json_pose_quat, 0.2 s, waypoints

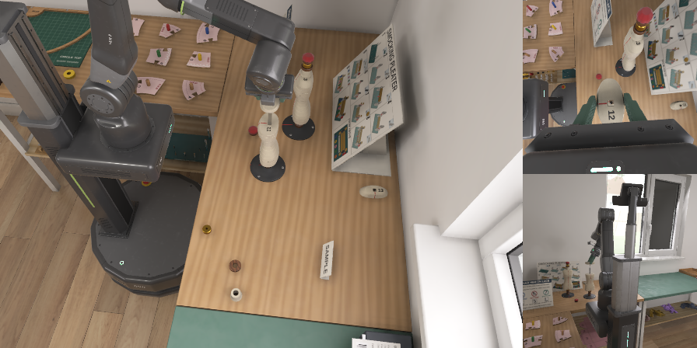R 496 -3 328, 0 47 -88, 100 -1 0, 51. Base. Camera 541 -737 1096, -5 54 -84, 99 11 1
{"arm": {"position": [0.496, -0.003, 0.328], "rotation": [0.172, -0.691, -0.681, -0.173], "gripper": 0.051}, "base": [0.000, 0.000, 0.000]}

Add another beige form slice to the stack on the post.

{"arm": {"position": [0.496, -0.002, 0.316], "gripper": 0.039}}
